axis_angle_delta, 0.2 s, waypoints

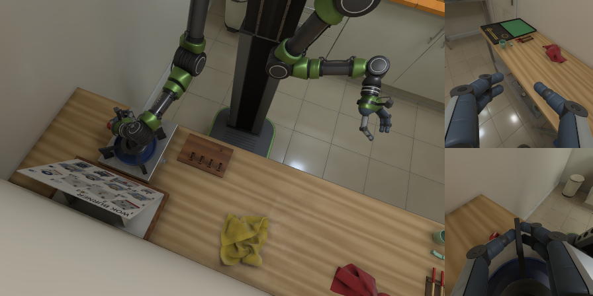R 438 -480 155, -65 -50 -57, -63 77 4, 2, tips 0 -11 144, 12 9 146, -12 9 146. L 240 517 309, 53 63 -57, 76 -65 0, 50, tips 0 34 145, 12 -33 147, -12 -33 147. Base. Camera 866 75 1190, -38 -9 -92, -33 94 4

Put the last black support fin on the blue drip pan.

right position: 0.0 0.0 -0.8; rotation: -0.71 -0.26 -0.66 0.1; gripper: 0.0; thumb: 0.0 1.5 -0.7; index: 0.0 -1.3 -0.6; middle: 0.0 -1.4 -0.7
left position: 0.0 0.0 0.0; gripper: 5.0; thumb: 0.0 0.0 0.0; index: 0.0 0.0 -0.1; middle: 0.0 0.0 -0.1
base: 0.0 0.0 0.0
